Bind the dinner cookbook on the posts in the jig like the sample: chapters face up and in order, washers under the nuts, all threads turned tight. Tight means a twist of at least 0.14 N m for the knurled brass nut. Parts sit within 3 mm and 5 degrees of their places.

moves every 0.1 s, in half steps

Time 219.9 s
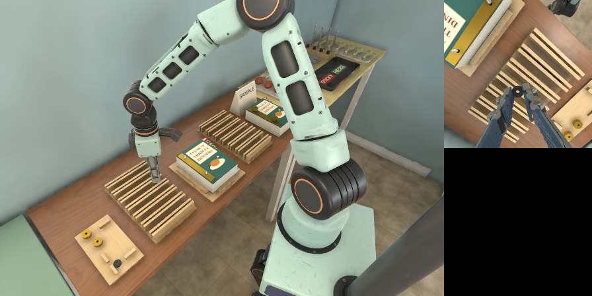C545 R455655386499600500523500403019e523531377

R552496587501476498500
R551496585500476500500
R547498578502476501500
R542500571503476499500
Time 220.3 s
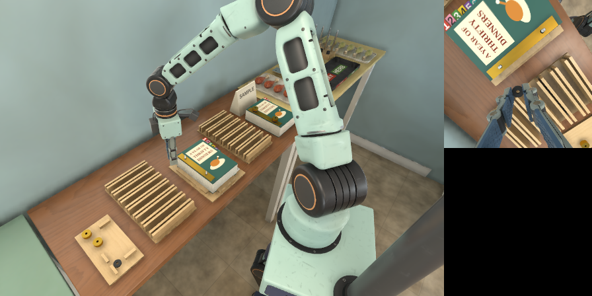C545 R466654404499600500541500409019e533532383

R532502555503480499500
R523502539500486500500
R513502523500492500500
R506502510
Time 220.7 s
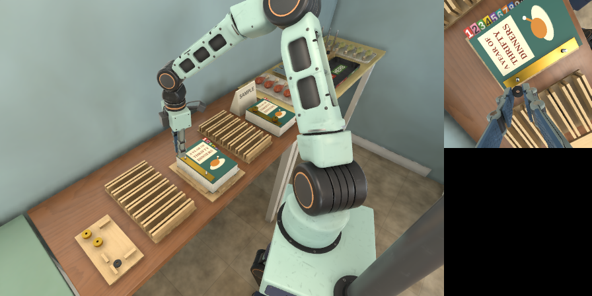C545 R471655411499600500549500413019e538533387

R501500503
hold
hold
hold
R512510502501500498500
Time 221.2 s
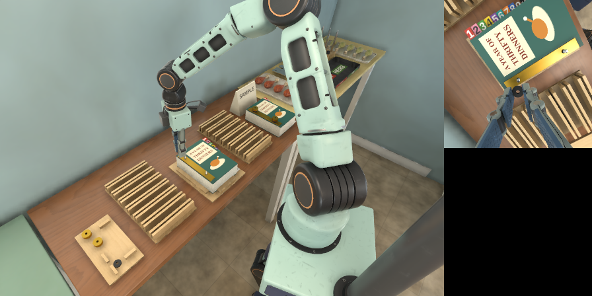C545 R471655411499600500549500413019e538533387

R525518504502500496500
R521520504502500496500
R508518502
R500518500e497514514
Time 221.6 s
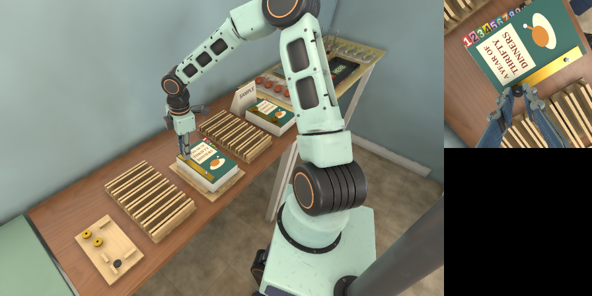C545 R474659412501600501549500413019e537534387

R500520500e497514514
R500516500e496510507
R500510500e496504503
hold
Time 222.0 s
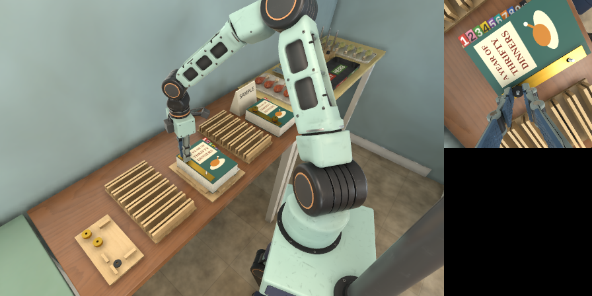C545 R474661412501600501549500413019e537536389

hold
hold
R500504500498500499510
hold
hold
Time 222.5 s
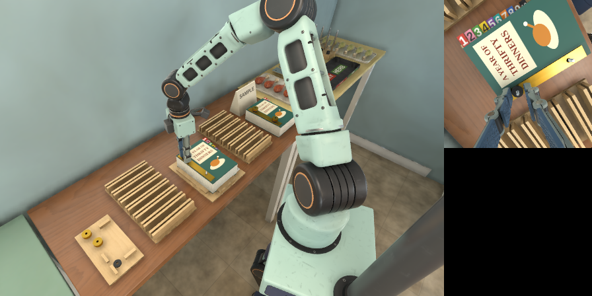C545 R474662412502600500549499413029e537536390

hold
R500488500
R500464500
R494448490502498501508
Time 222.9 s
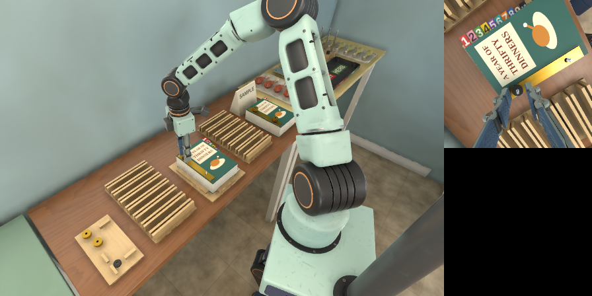C545 R474658412502600500549499413029e538535388

R488448476500494500500
R477462457500492500500
R469480439500492500500
R463496420500492500500
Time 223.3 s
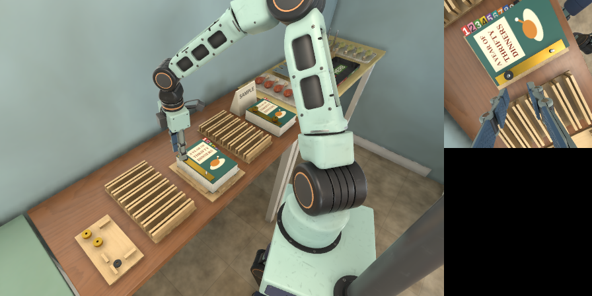C545 R470650403501600501553500415037e537530382

R459506414498492499500
R457514408497492501500
R457520406499490502500e459506488
R455524405499490502500
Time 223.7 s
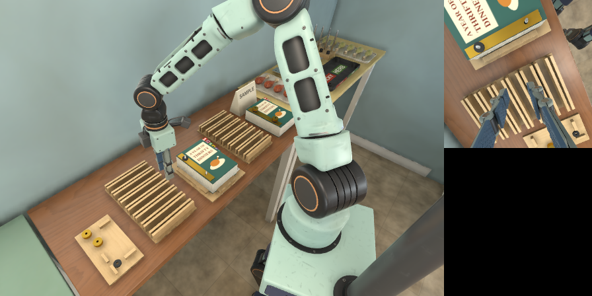C545 R461653384501600501559500419037e529529378

R455526405499492502500
R455526405499492502500
R457526406500492500500
R457526406500492500500
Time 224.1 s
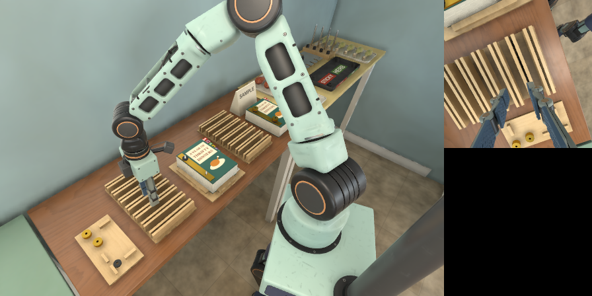C545 R451658363501600501563500423037e517532373

R454526402499490502500e439526478
R456528407499490502500
R457528408497492501500
R458526411499492502500
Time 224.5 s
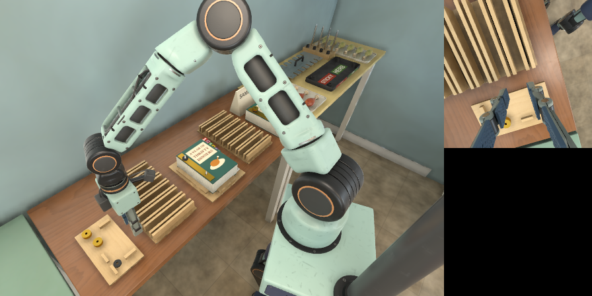C545 R441664343500600500568500427037e503538367

R462524417499490502500
R469518434499492502500
R477514452499496502500
R486508470499498502500
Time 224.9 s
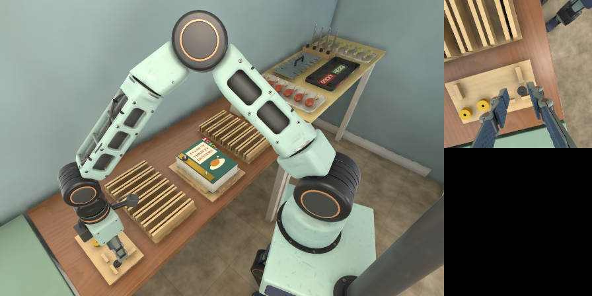C545 R434669328500600500572500431037e494543360

R494504486499498502500
R498502495
hold
hold
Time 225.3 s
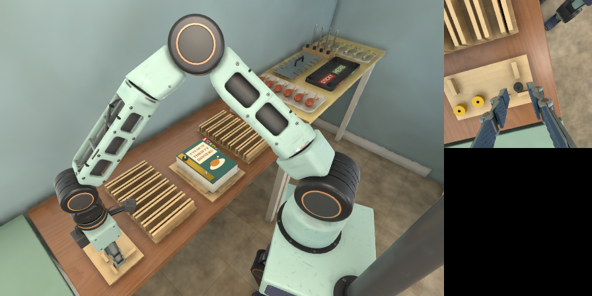C545 R433669326499600500573501432037e493544359

hold
R497508501
R498518499
R498528499
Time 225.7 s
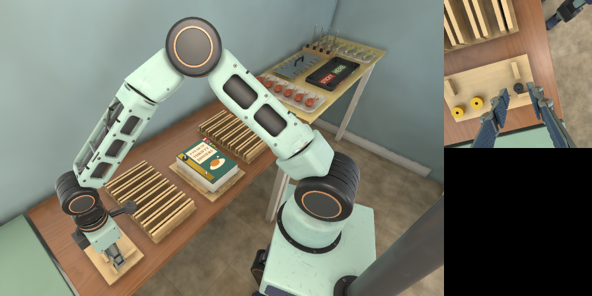C545 R433672326499600500573501432037e492545359

R498532499
R500532500501500498500
R499524497
hold
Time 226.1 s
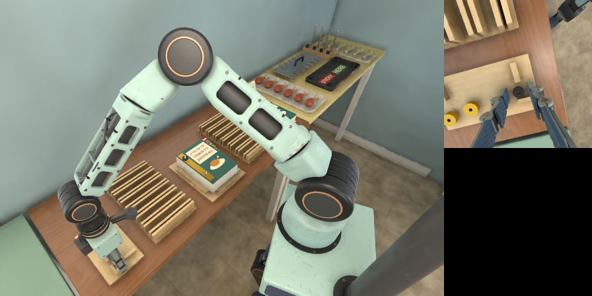C545 R433678325500600500573500432037e489548358

hold
R502502501
R502502501500500500462
hold
hold
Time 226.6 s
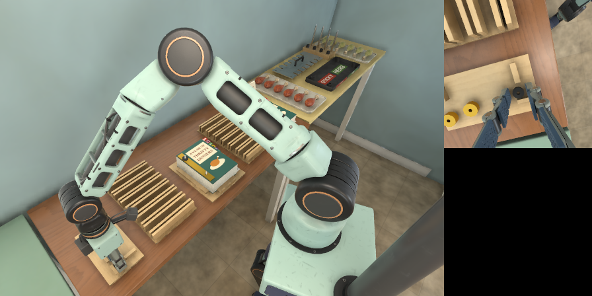C545 R433678325500600500573501432025e488548358

R500500500
hold
hold
hold
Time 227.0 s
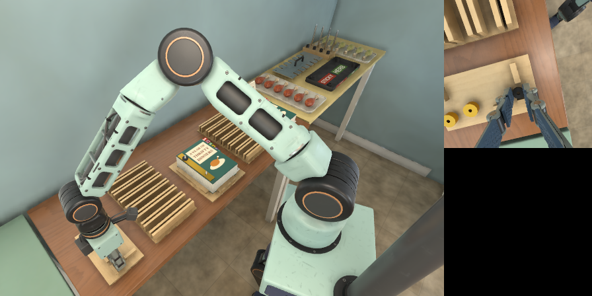C545 R433678325500600500573500432020e488549358

hold
R500476500e512490508
R501452503
R512438515500498500500
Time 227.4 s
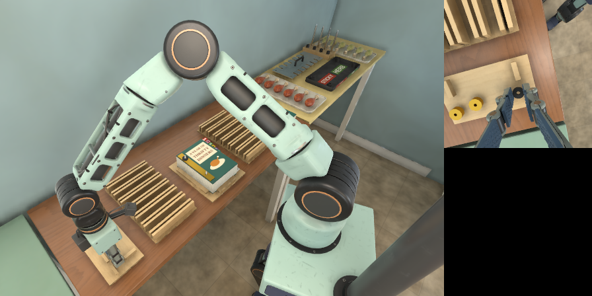C545 R433671326499600501573501432020e491546359

R527440530500496500500
R542450549500496500500
R554460562500494500500
R563472571499494497500
